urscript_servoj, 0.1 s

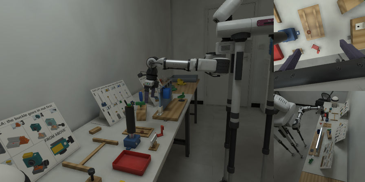R joints -98 97 84 94 81 87 3, 613 410 224, 16 -2 -99, 0 -100 2, 110. Torso joints 658. Base. Camera 259 1381 517, 40 -89 -23, -92 -39 -7
servoj([-1.7178, 1.6863, 1.4598, 1.6485, 1.4203, 1.5152, 0.0512])
rq_move(0)
set_torso([0.658])
set_base([0.000, 0.000, 0.0000])

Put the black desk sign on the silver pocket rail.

servoj([-1.7343, 1.6454, 1.4814, 1.5124, 1.4561, 1.4781, 0.2083])
